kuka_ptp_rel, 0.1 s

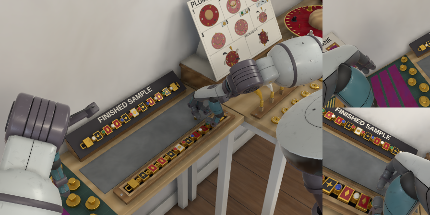R joints 140 72 -107 131 -124 63 -107, 660 -259 809, 1 12 -99, 100 -4 0, 8, tips 24 39 129, 26 81 135, 9 54 93. L joints 130 70 -56 123 81 -97 49, 639 322 1080, 0 0 -100, -100 0 0, 119, tips 22 14 152, 30 -130 154, 6 -130 154. Torso joints 241. Base. Camera 72 514 1689, 55 -53 -64, -72 -69 -5

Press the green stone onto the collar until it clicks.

R: GRIP(13.9)
R: SET_thumb({thumb_x 0.2, thumb_y -1.0, thumb_z 0.8})
